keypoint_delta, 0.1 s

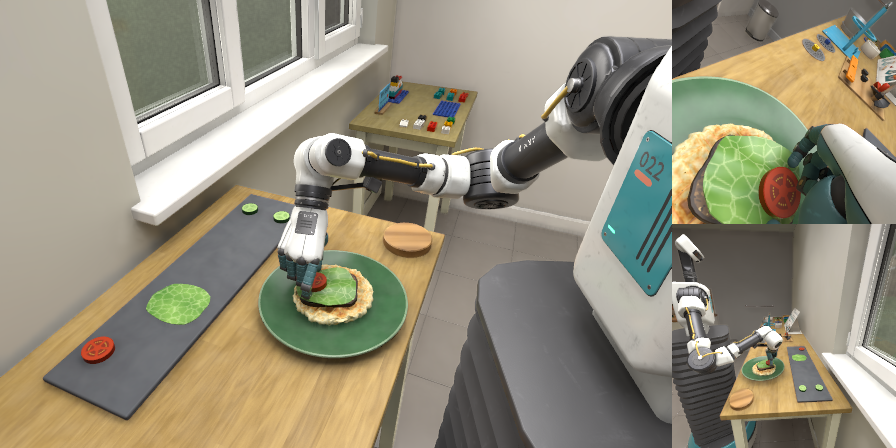R -31 538 587, 0 100 0, -20 0 -98, 37, tips 15 11 112, 15 82 113, 6 44 74, -10 40 66, -22 39 59. Base. Camera 582, 1 57 82, 100 -2 0

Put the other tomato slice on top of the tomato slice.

R499490500499501496501501505t500500500i500499499m500500500r500500499l500500500 B500500500
